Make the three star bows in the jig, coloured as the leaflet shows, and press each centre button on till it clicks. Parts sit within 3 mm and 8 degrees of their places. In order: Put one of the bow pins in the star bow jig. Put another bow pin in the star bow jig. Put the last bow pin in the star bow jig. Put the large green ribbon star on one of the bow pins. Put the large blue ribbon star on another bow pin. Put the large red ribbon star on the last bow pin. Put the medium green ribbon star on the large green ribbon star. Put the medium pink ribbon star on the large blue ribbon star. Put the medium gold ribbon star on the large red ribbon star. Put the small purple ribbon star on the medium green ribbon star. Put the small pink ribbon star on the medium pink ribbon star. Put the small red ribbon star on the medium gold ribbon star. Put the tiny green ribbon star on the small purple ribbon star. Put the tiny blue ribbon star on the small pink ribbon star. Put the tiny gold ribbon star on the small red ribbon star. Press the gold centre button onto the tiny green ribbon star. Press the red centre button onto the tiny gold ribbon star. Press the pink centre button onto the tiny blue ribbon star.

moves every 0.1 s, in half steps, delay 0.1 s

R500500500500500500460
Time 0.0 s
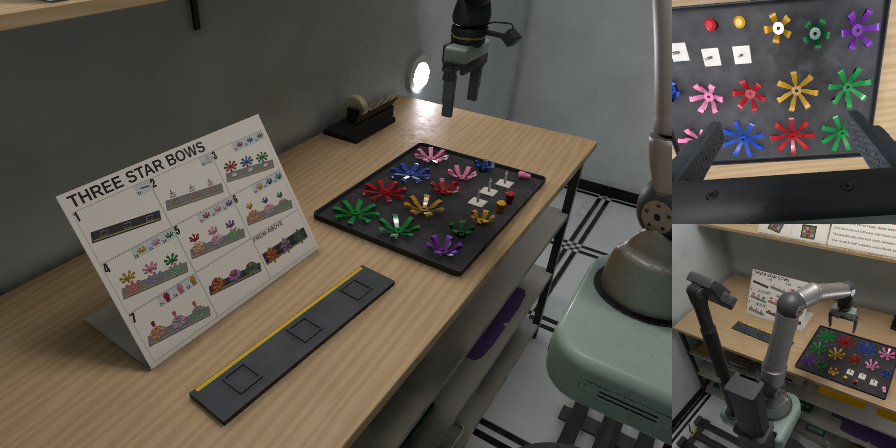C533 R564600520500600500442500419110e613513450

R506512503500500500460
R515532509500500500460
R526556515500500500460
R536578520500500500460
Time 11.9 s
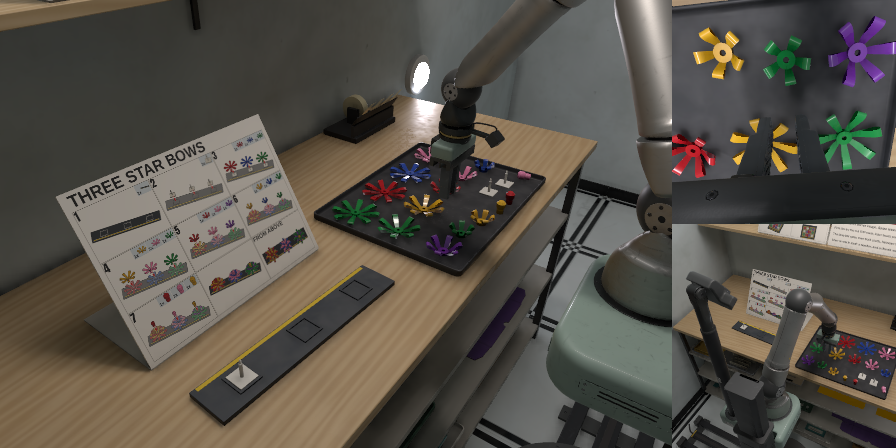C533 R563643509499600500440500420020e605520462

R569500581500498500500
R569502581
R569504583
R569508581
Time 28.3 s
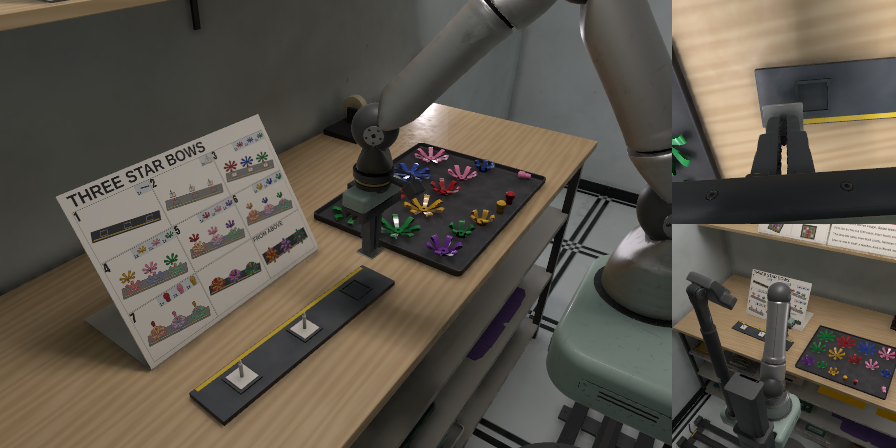C533 R512645451500600500436500423005e577526443

R486534483
R498520496
R500508500
hold
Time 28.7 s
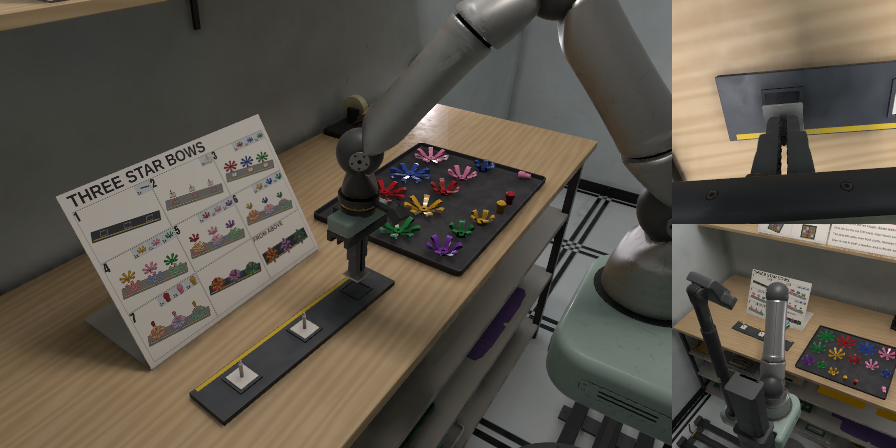C533 R509651447500600500436500423005e573528443

hold
R500514502
R500528502502500500500
R500534500
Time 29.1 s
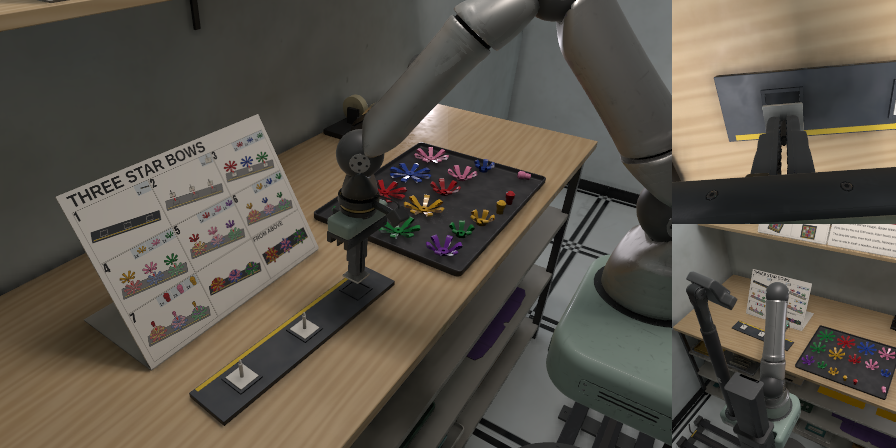C533 R509655448500600500436500423005e571530443

R500530500
R500522500
R500516500
hold
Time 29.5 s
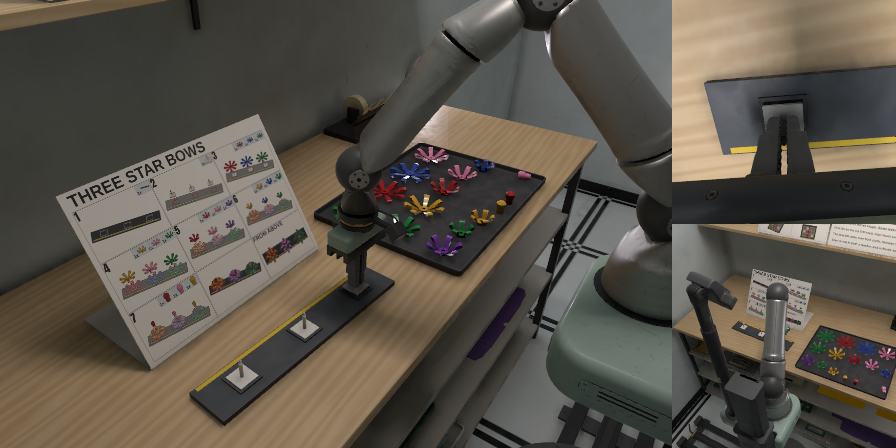C533 R509659447500600501436500423005e568532443

hold
hold
R500500500500500500515
hold
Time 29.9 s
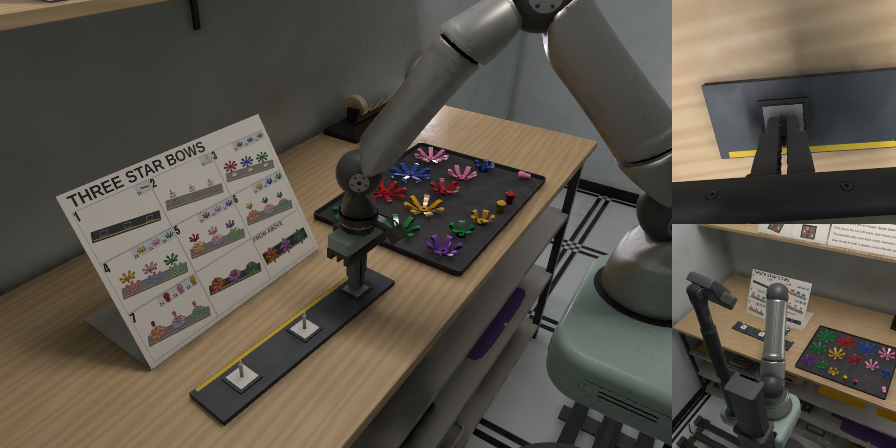C533 R509660447500600500436500423008e568533443

hold
hold
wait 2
R500480500
R500458504
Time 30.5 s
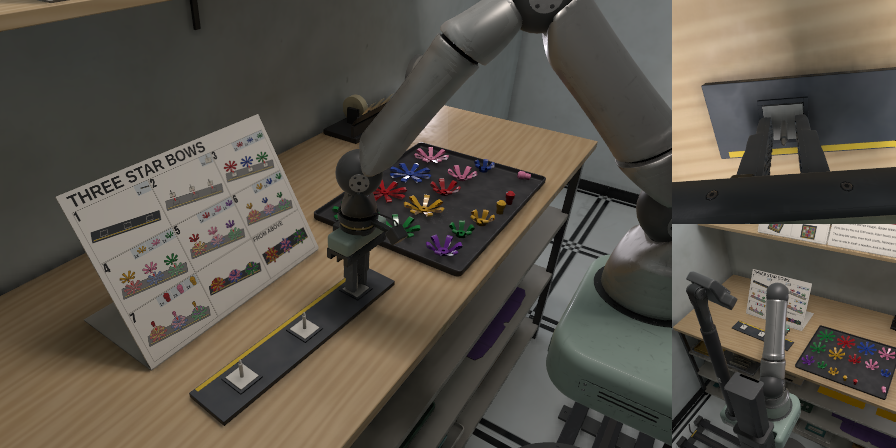C533 R509658447500600500436500423020e569532443

R500438518500502500500
R496432537500504500504
R495448565500506500500
R493470587500508500500
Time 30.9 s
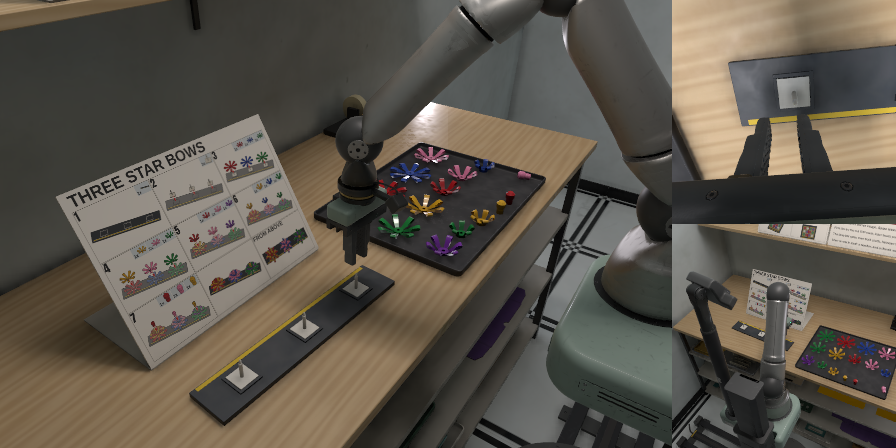C533 R509645458500600501433500426024e576527445

R492486599500510500500
R494494599500512500500
R494498601500512500500
R492500601500514500500
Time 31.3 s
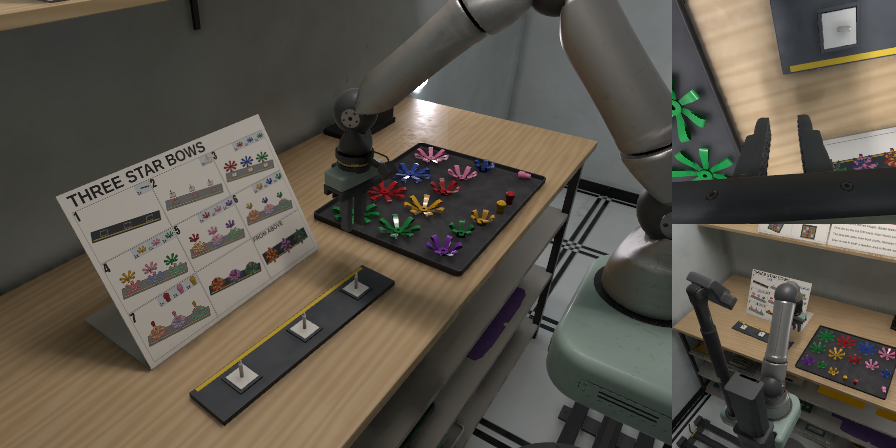C533 R508643478500600500428500431024e576530454

R492502599500514500500
R492500599500514500500
R492500601500514500500
R492504601500514500500
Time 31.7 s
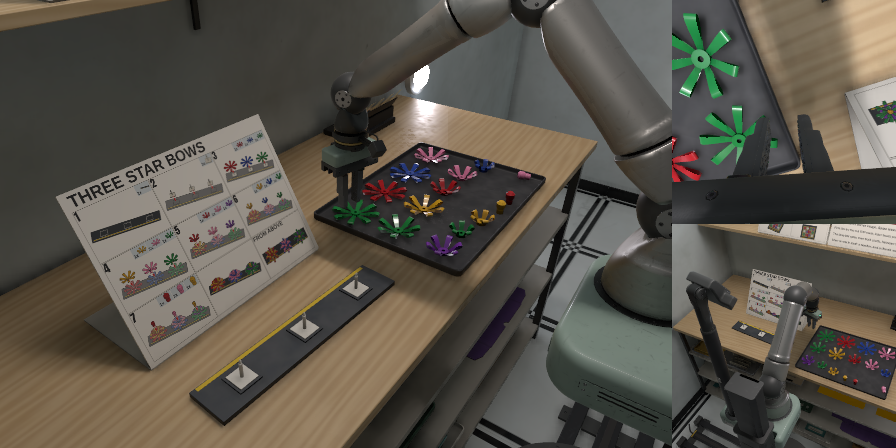C533 R506643503500600500420500440024e573537464

R494510599500514500500
R494516595500512502500
R493528585502510502500
R495538571502508500500
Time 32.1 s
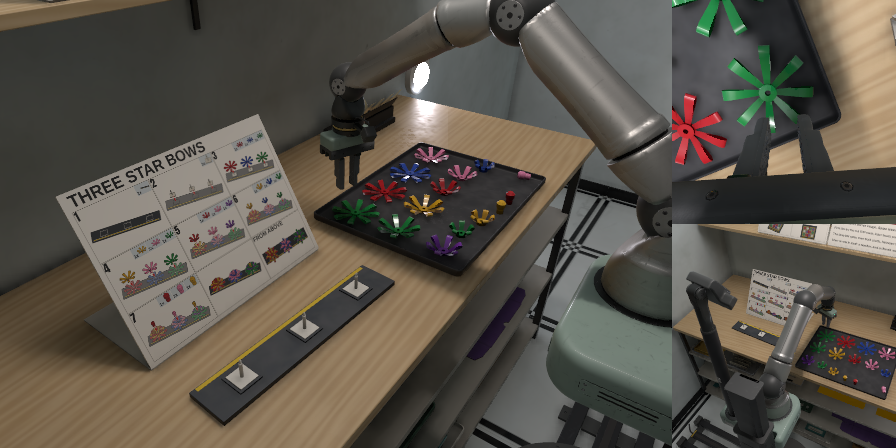C533 R505648524500600500415500448024e570547474

R496540541
R500534516500502500500
R500518504
R500506502
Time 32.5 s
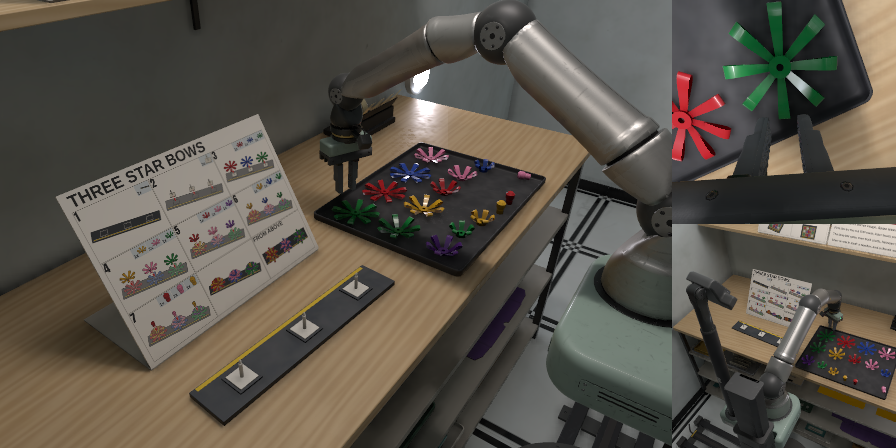C533 R505654527500600500414500449024e568553478

hold
hold
R498510498
R498522498
R500532498
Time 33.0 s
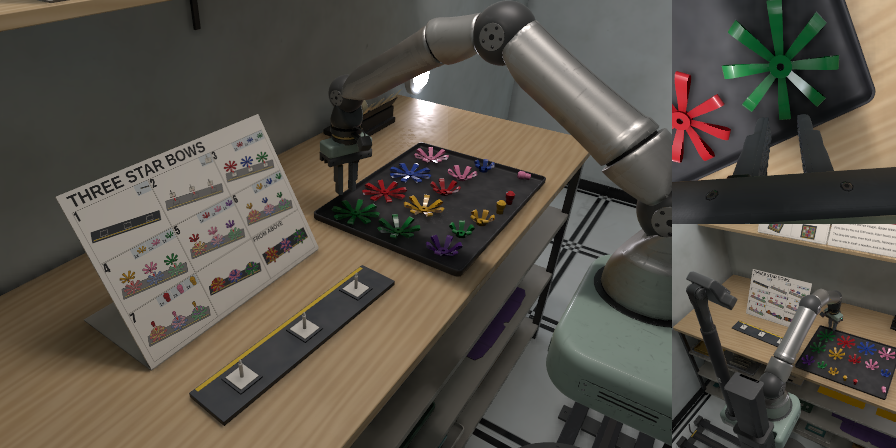C533 R505657527500600500414500449024e567555478

R502534498
R500528500
R500520500
R500510500
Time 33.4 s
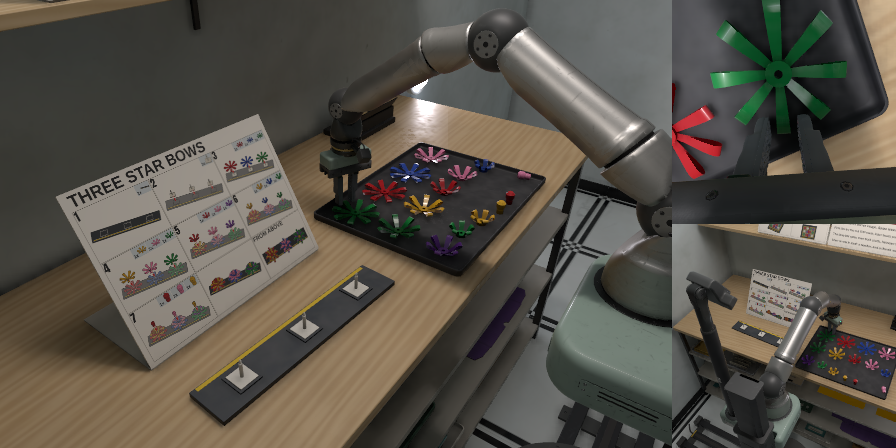C533 R505662527500600500414500449024e566557479

hold
hold
R500500500500500502483
hold
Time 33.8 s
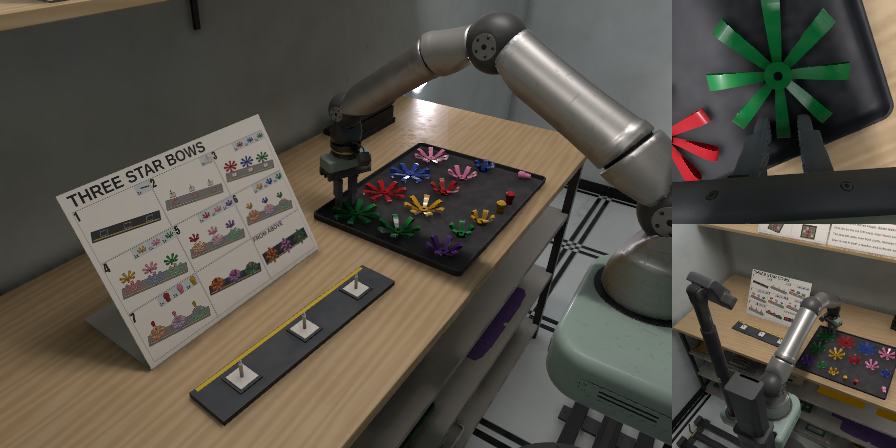C533 R505663527499600500414499449012e566557480

hold
hold
hold
R500500500500500498495
hold
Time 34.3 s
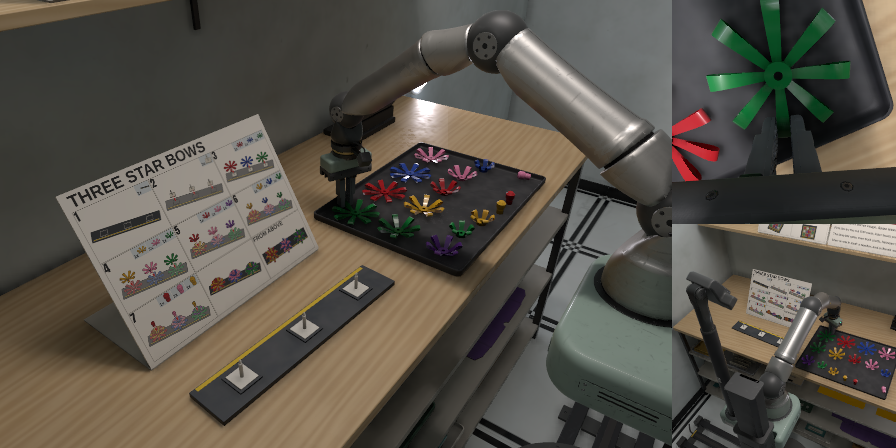C533 R505663527500600500414500449011e566558480

hold
hold
R500476500
R500452496e516474494
R500432476
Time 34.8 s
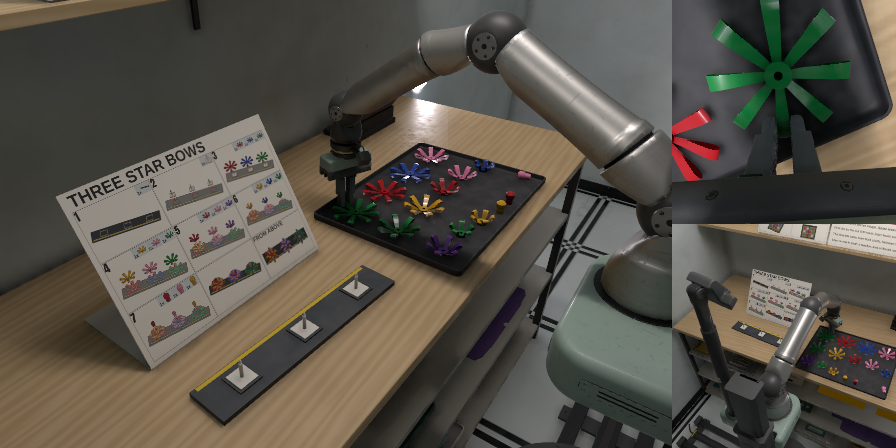C533 R505659527500600500414500449011e568555479

R495424454500498500500
R489434427500494500500
R485458411500494500500
R480476400500494500500
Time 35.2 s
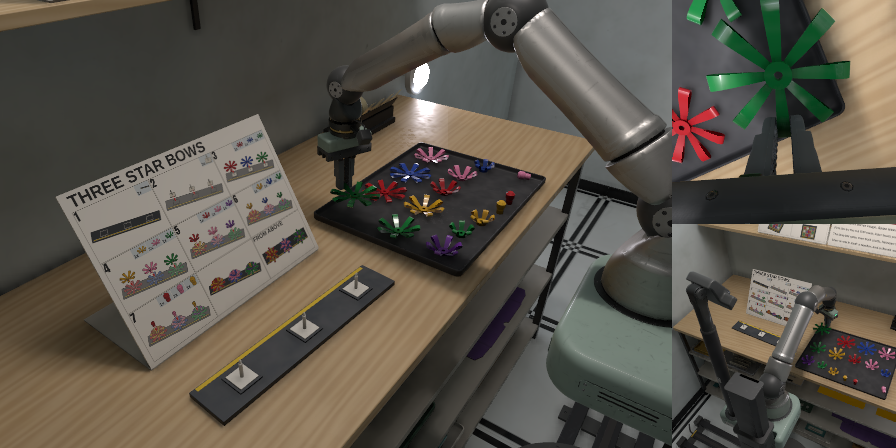C533 R502644512499600501416500446011e570543469

R477488396500494500500
R475496396500492498500
R474500398498492498500
R472500398498492500500
